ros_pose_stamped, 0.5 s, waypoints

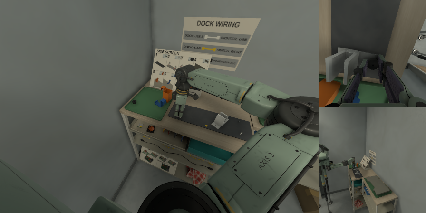R 696 106 886, 0 0 -100, -98 -19 0, 25. Base. Head 23 42. Camera 232 33 1347, 68 29 -68, 39 -92 0
pose: {position: {x: 0.6959, y: 0.1056, z: 0.8860}, orientation: {x: 0.770, y: -0.638, z: 0.000, w: 0.001}}
gripper: {position: 0.0254}
base: {forward: 0.0000, left: 0.0000, turn_left: 0.000}
head: {pan: 0.405, tilt: 0.741}

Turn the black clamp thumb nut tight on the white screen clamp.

pose: {position: {x: 0.6956, y: 0.1066, z: 0.8870}, orientation: {x: 0.984, y: -0.179, z: 0.001, w: 0.000}}
gripper: {position: 0.0405}
base: {forward: -0.0001, left: -0.0001, turn_left: 0.000}
